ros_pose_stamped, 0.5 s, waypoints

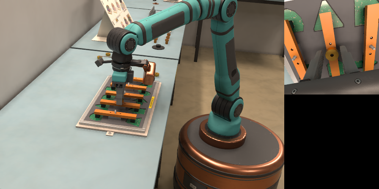R 587 548 58, 0 0 -100, -2 -100 0, 35. Camera 462 1683 647, 4 -90 -44, -100 -7 6
pose: {position: {x: 0.5868, y: 0.5482, z: 0.0579}, orientation: {x: -1.000, y: 0.009, z: 0.000, w: 0.000}}
gripper: {position: 0.0355}

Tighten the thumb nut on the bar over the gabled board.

pose: {position: {x: 0.5860, y: 0.5477, z: 0.0580}, orientation: {x: -1.000, y: 0.019, z: 0.001, w: 0.000}}
gripper: {position: 0.0005}
